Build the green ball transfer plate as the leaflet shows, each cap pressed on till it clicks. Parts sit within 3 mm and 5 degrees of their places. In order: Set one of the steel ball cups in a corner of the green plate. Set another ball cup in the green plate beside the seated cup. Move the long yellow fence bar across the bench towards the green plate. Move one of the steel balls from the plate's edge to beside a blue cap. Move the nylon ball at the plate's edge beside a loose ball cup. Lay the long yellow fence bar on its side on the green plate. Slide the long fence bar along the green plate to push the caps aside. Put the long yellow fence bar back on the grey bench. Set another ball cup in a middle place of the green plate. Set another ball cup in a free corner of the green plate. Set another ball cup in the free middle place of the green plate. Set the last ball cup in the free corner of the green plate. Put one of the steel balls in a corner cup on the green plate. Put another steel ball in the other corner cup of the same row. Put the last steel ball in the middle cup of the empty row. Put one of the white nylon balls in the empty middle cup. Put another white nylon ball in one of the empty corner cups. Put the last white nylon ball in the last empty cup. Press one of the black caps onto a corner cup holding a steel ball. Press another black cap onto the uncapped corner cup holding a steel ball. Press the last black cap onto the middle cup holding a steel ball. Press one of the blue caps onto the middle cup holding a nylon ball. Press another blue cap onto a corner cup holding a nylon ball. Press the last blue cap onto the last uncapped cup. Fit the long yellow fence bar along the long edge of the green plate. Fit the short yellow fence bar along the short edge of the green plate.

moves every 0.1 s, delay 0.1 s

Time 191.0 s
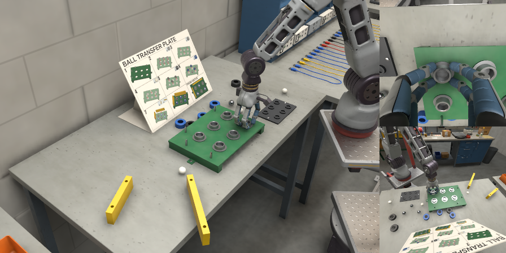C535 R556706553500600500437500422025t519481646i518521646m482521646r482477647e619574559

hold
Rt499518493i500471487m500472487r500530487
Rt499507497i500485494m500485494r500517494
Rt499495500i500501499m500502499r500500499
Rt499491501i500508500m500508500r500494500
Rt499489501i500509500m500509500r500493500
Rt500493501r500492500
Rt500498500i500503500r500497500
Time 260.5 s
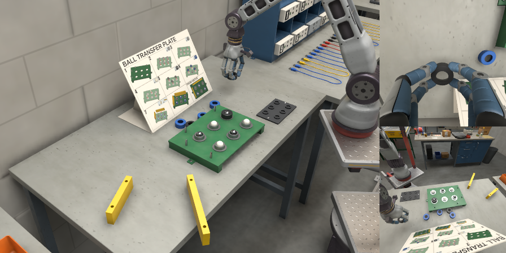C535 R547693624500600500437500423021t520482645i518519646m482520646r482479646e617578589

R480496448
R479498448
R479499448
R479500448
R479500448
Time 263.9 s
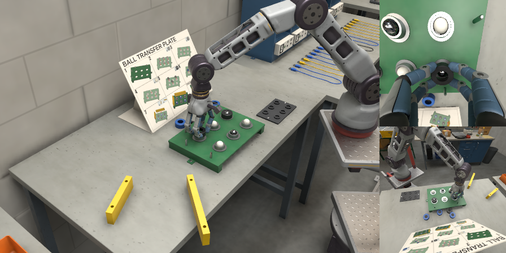C535 R510702532500600500437500423021t520482645i518519646m482519645r482480645e591595548

R500506500i503468484m503468484r503534482
Ri503468484m503468484r503534482
Ri503468484m503468484r503534482
Ri503468484m503468484r503534482
R500501500t497524488i503463479m503463479r503539477
R500504500t497531483i503455470m503455470r503547468
R500508500t497532482i503454469m503454469r503548466
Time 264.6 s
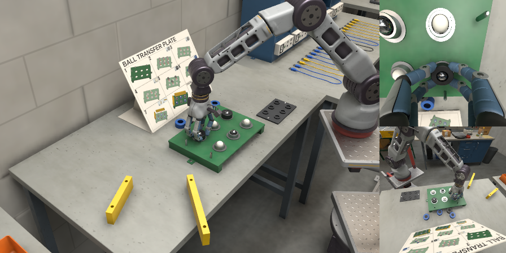C535 R510704532500600500437500423021t520482645i518519645m482519645r482480645e591596548

R500513500i503453468m503453468r503548466
R501517500i503454469m503454469r503548467
R501518500t498533481i500453468r500547469
hold
R500513500
R501509500
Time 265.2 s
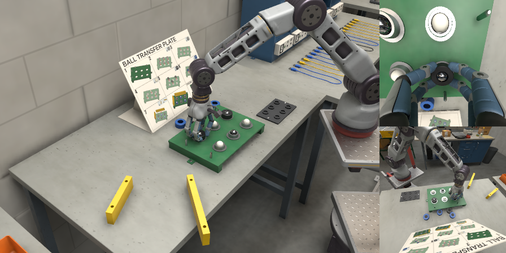C535 R510705532499600500437499422020t520482645i518518645m482519645r482480645e591596548

R501506500
R500503500
hold
hold
R501503500
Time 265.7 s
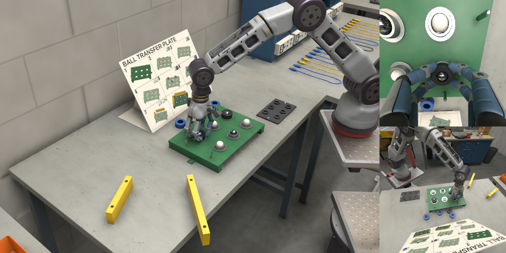C535 R510705532500600500437500422020t520482645i518518645m482519645r482480645e591596548

hold
Rt498525487i500462478m500462479r500538479
Rt499509497i500485495m500486495r500515495
Rt500499500i500500501m500500501r500500501
R501503500m500501500
Rt500499500i500500499r500499500
Ri500500499m500500499
Rt499498500i500502499m500502500r500498499
Rt499492500i500508500m500507500r500494499
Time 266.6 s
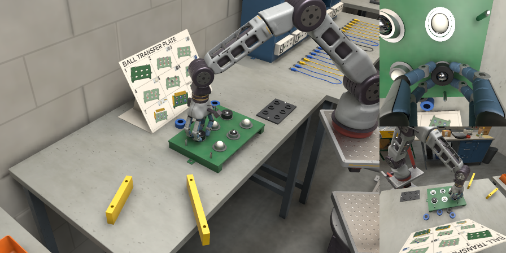C535 R510705532500600500437500423026t521479645i518522645m482522645r482477646e591596548

Rt498489501i500510501m500508501r500492500
Rt498491501i500509501m500509501r500492501
Rt499496501i500504501m500504501r500497501
Rt499500501m500501501r500500501
Ri500499500m500499500
R500499500
R500497500
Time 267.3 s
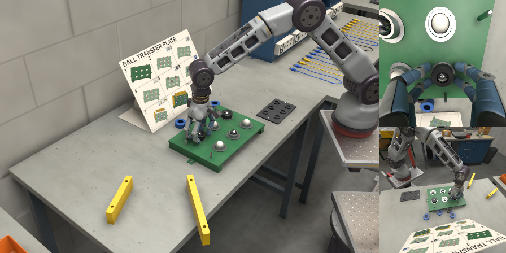C535 R510705532500600500437500423045t518470647i518531647m482531647r482470647e590596548

R500487500
R499478502
R499473514
R498477528
R498484544
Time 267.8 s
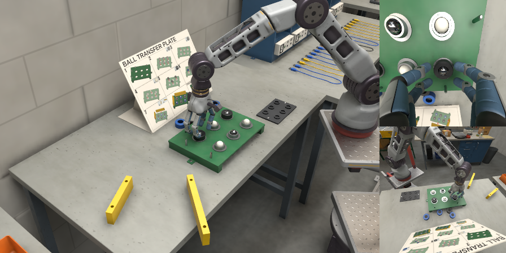C535 R510696536500600500437500423044t518470647i518530646m482530646r482470647e594592551

R497495554
R497502560
R497507559
R497514555
R497522549
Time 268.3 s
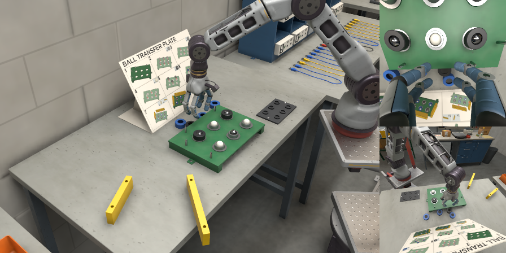C535 R509696564500600500437500423044t518470647i518530646m482530646r482470647e593592565

R499527533
R500527518
R500517506
hold
hold
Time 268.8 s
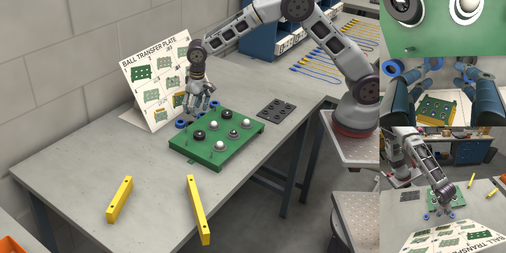C535 R508707576500600500437500423044t518470647i518530646m482530646r482470647e589596569

hold
R500500500
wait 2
R500503499
R500506499
R500509499
R500510500
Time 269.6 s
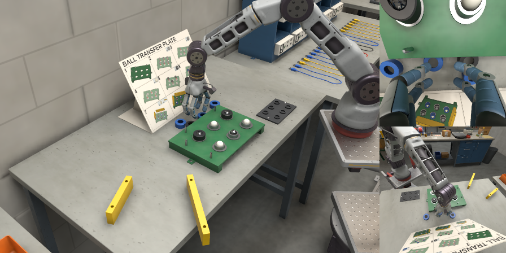C535 R508708576500600500437500423044t518470647i518530646m482530646r482470647e588597569

R500509500
R500507500
R500504500
R500502501
R500500508
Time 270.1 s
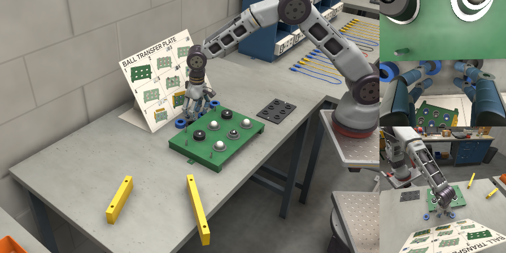C535 R508711576500600500437500423044t518470647i518530646m482530646r482470647e587598569

R501500517
R501500523
R501500524
R501500523
R501500521
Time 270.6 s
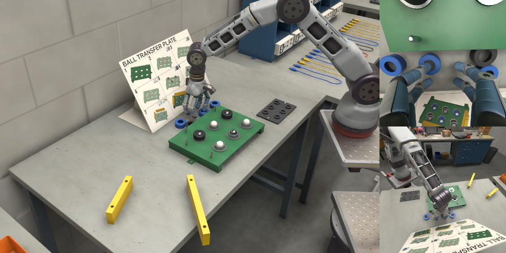C535 R508712585500600500437500423044t518470647i518530646m482530646r482470647e587599575

R500500513
hold
hold
hold
hold
R499492496501500501500t500502500i500499500m500499500r500502500
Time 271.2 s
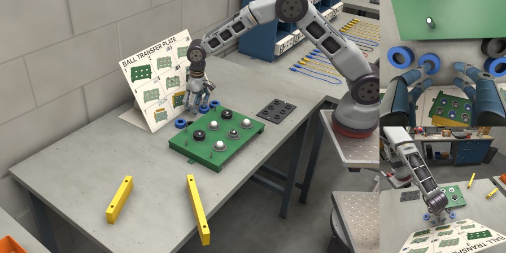C535 R509712590500600500437500423044t518470647i518530646m482530646r482470647e587599576

R497486490501500502500t500506500i500495500m500495500r500505500
R493485477503500505500
R490490465506500507500t500506500i500495500m500495500r500505500
R487491455508499509500t500504500i500495500m500495500r500505500
R486492453507499509500i500495500m500495500
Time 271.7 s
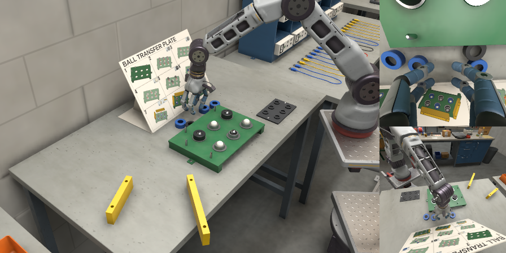C535 R504705577491599508437500422031t518478647i518524646m482524646r482476647e590595567

R486492453507500509500t500510497i500487496m500487496r500513496
R487493457506500508500t500501500i500499500m500499500r500501500
R489501470505500506500i500501501m500501501r500500501
R492509484503500504500
R496508494m500502501r500498501
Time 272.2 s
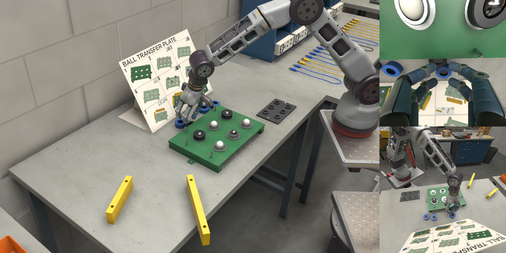C535 R498705559479596517437500422025t518480647i518520647m482521647r482480647e591595556

hold
R500501501
hold
hold
R500500500
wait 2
R499503500
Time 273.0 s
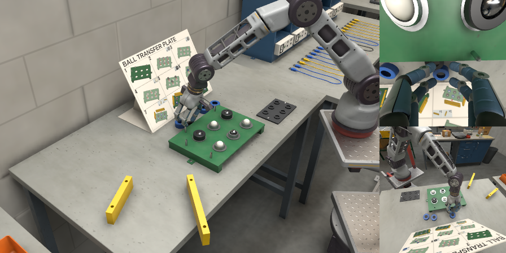C535 R498706559479596517437500422025t518480647i518521647m482521647r482479647e590595556

R498506500
R497509501
R498509501
R498508502
R498506501
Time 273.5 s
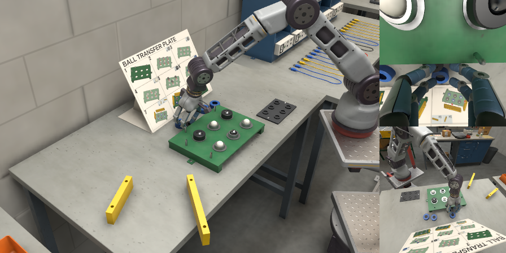C535 R497709559479596517437500422025t518480647i518521647m482521647r482479647e588597556

hold
R500501501
R502500507
R503500514
R504500519
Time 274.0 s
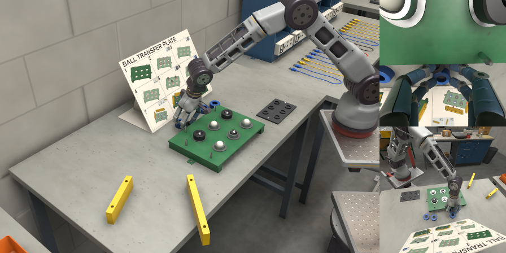C535 R497710562479596517437500422025t518480647i518521647m482521647r482479647e588597557

R505500520
R505500521
R505500520
R505500519
R504500517
